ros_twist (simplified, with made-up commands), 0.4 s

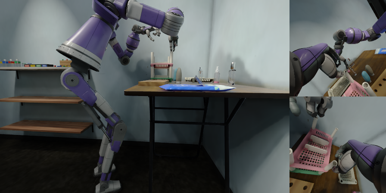R 522 -55 1004, 0 0 -100, 73 69 0, 34, tips 15 22 124, 24 71 125, 6 71 125, -10 40 66. L 427 35 1104, 29 -50 -82, -41 71 -58, 40, tips 15 -19 124, 23 -74 126, 6 -74 126, -10 -40 66. Base. Camera -90 -933 806, 40 90 -16, 92 -40 0

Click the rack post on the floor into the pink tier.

right_twist: {linear: {x: -0.025, y: -0.024, z: 0.008}, angular: {x: 0.00, y: 0.00, z: 0.00}}
right_gripper: {position: 0.030}
right_thumb: {thumb_x: 0.000, thumb_y: 0.009, thumb_z: 0.000}
right_index: {index_x: 0.000, index_y: 0.000, index_z: 0.000}
right_middle: {middle_x: 0.000, middle_y: -0.003, middle_z: 0.000}
right_ring: {ring_x: 0.000, ring_y: 0.000, ring_z: 0.000}
left_twist: {linear: {x: 0.000, y: 0.000, z: 0.000}, angular: {x: 0.00, y: 0.00, z: 0.00}}
left_gripper: {position: 0.040}
left_thumb: {thumb_x: 0.000, thumb_y: 0.000, thumb_z: 0.000}
left_index: {index_x: 0.000, index_y: 0.000, index_z: 0.000}
left_middle: {middle_x: 0.000, middle_y: 0.000, middle_z: 0.000}
left_ring: {ring_x: 0.000, ring_y: 0.000, ring_z: 0.000}
cmd_vel: {linear: {x: 0.000, y: 0.000}, angular: {z: 0.000}}
